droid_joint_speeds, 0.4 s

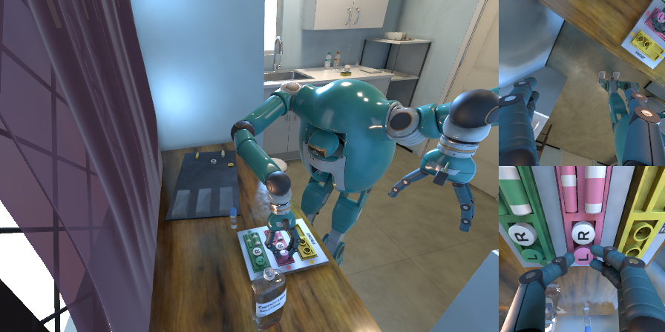R joints 97 19 -76 73 -104 69 101, 516 125 49, 11 24 -96, -90 44 1, 22, tips 0 -19 145, 12 20 147, -12 19 146. L joints 56 123 -24 120 -58 87 -61, 341 398 303, 0 0 -100, 0 -100 0, 126, tips 0 75 145, 12 -74 147, -12 -74 147. Torso joints 430. Base. Camera 935 433 689, -57 -63 -53, -73 68 -2

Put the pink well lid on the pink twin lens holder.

[0.25, -0.57, -0.06, -1.03, 0.33, 0.55, -0.44, 0.95, 0.000, 0.000, 0.000, 0.000, 0.000, 0.000, 0.000, 0.000, 0.000, 0.00, 0.00, 0.01, 0.00, 0.00, 0.00, 0.01, 0.00, 0.000, 0.000, 0.000, 0.000, 0.000, 0.000, 0.000, 0.000, 0.000, 0.000, 0.000, 0.000, 0.000]
